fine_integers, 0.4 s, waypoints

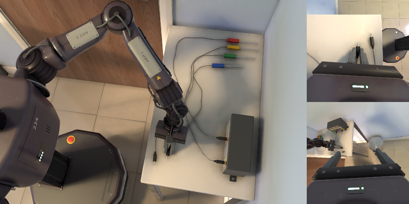R 415 -263 312, 57 38 -73, 13 -92 -37, 110. L 512 93 16, -5 -50 -86, -100 9 0, 12. Base. Camera 590 -180 1220, -13 35 -93, 98 18 -7
41547,-26253,31179,-26011,-168,-8562,11000,51175,9276,1551,18212,-20019,4938,1153,0,0,0

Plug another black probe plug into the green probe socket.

41539,-26248,31187,-26011,-174,-8580,11000,52970,10414,4946,20461,-18087,5612,12,-8,2,1
